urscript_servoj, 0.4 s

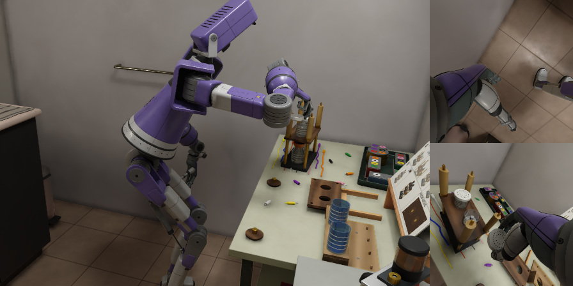R joints 110 35 -69 122 56 -98 72, 489 -52 1033, 0 0 -100, 99 10 0, 51, tips 15 13 124, 24 80 125, 6 79 125, -10 42 56. L joints -5 24 13 64 43 -59 20, 17 365 485, -53 -60 -59, -30 -52 80, 96, tips 15 12 123, 21 -106 124, 4 -106 125, -13 -107 122. Torso joints 405. Base. Camera 71 -1608 1512, 5 93 -37, 100 -3 5
servoj([1.9242, 0.6108, -1.2009, 2.1311, 0.9845, -1.7173, 1.2559]) # right
rq_move(119) # right
set_thumb([0.015, 0.013, 0.124]) # right
set_index([0.024, 0.080, 0.125]) # right
set_middle([0.006, 0.079, 0.125]) # right
set_ring([-0.010, 0.042, 0.056]) # right
servoj([-0.0834, 0.4136, 0.2345, 1.1161, 0.7573, -1.0324, 0.3447]) # left
rq_move(0) # left
set_thumb([0.015, 0.012, 0.123]) # left
set_index([0.021, -0.106, 0.124]) # left
set_middle([0.004, -0.106, 0.125]) # left
set_ring([-0.013, -0.107, 0.122]) # left
set_torso([0.405])
set_base([0.000, 0.000, 0.0000])

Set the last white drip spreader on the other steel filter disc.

servoj([2.2070, 0.2555, -1.4052, 1.7084, 1.0864, -1.7838, 1.5528]) # right
rq_move(158) # right
set_thumb([0.016, 0.031, 0.121]) # right
set_index([0.023, 0.071, 0.124]) # right
set_middle([0.006, 0.070, 0.123]) # right
set_ring([-0.010, 0.043, 0.056]) # right
servoj([-0.0795, 0.4137, 0.2331, 1.1067, 0.7591, -1.0297, 0.3404]) # left
set_torso([0.406])
set_base([0.000, 0.000, -0.0001])
